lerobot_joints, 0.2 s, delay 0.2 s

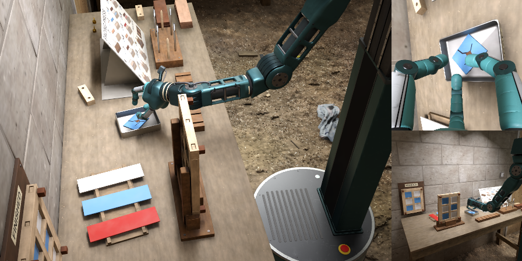R joints -11 26 64 -77 -47 -100, 678 -36 889, 52 -38 -76, -63 43 -65, 30, tips 0 -24 153, 20 12 153, -20 12 153. Torso joints 713. Base. Camera 589 1164 1926, -6 -72 -70, -100 9 -2
{"j1.pos": -10.9, "j2.pos": 25.5, "j3.pos": 64.3, "j4.pos": -77.2, "j5.pos": -46.9, "j6.pos": -99.6, "grip.pos": 20, "thumb_x.pos": 0.0, "thumb_y.pos": -23.5, "thumb_z.pos": 152.8, "index_x.pos": 20.1, "index_y.pos": 11.6, "index_z.pos": 152.8, "middle_x.pos": -20.0, "middle_y.pos": 11.6, "middle_z.pos": 152.6, "t1.pos": 713.3, "forward.pos": 0.0, "left.pos": 0.0, "turn_left.pos": 0.0}

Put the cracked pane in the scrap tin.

{"j1.pos": -11.2, "j2.pos": 24.7, "j3.pos": 71.3, "j4.pos": -71.9, "j5.pos": -48.9, "j6.pos": -107.7, "grip.pos": 20, "thumb_x.pos": 0.0, "thumb_y.pos": -23.6, "thumb_z.pos": 152.8, "index_x.pos": 20.1, "index_y.pos": 11.8, "index_z.pos": 152.7, "middle_x.pos": -20.3, "middle_y.pos": 11.4, "middle_z.pos": 152.5, "t1.pos": 713.3, "forward.pos": -0.1, "left.pos": 0.0, "turn_left.pos": 0.0}
